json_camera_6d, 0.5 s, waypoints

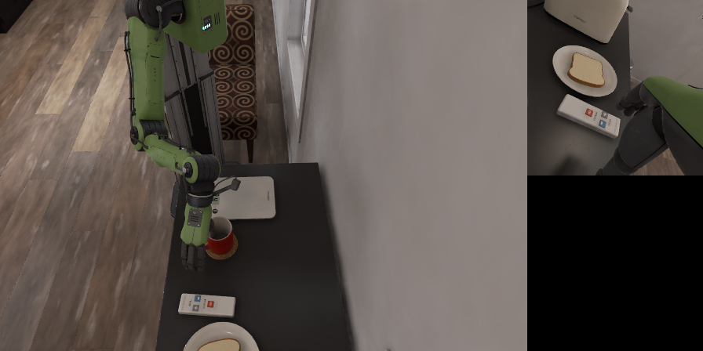R -151 189 915, 2 63 77, -22 76 -62, 96, tips 15 -13 122, 21 106 124, 4 106 125, -13 107 122. Camera 975, 0 -62 -78
{"arm": {"position": [-0.151, 0.189, 0.915], "rotation": [0.976, 0.157, -0.150, -0.216, 0.757, -0.617], "gripper": 0.096, "thumb": [0.015, -0.013, 0.122], "index": [0.021, 0.106, 0.124], "middle": [0.004, 0.106, 0.125], "ring": [-0.013, 0.107, 0.122]}}

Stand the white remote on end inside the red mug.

{"arm": {"position": [-0.184, 0.302, 0.891], "rotation": [0.993, 0.112, 0.022, -0.073, 0.776, -0.626], "gripper": 0.096, "thumb": [0.015, -0.012, 0.123], "index": [0.022, 0.106, 0.124], "middle": [0.004, 0.107, 0.125], "ring": [-0.013, 0.107, 0.122]}}
